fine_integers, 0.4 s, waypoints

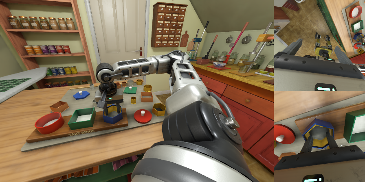R 367 -313 72, 10 -9 -99, 73 68 1, 45. L 366 170 456, 0 0 -100, 0 -100 0, 110. Base. Head -59 30. Camera 86 -78 386, 44 -75 -49, -86 -51 0
36678,-31313,7249,12062,27608,-709,4478,36625,16959,45608,31403,25,32,11000,0,0,0,-10340,5170

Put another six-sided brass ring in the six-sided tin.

34768,-33192,10627,12968,27372,-611,4478,36646,16950,45636,31401,24,32,11000,0,1,0,-10326,5166
